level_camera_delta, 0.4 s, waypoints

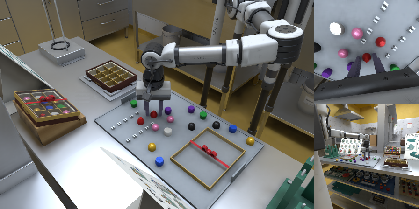R -8 579 662, 0 100 1, -100 0 0, 34. Camera 604, 0 63 77, 100 -1 0

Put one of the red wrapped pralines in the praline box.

R500500500500500500494
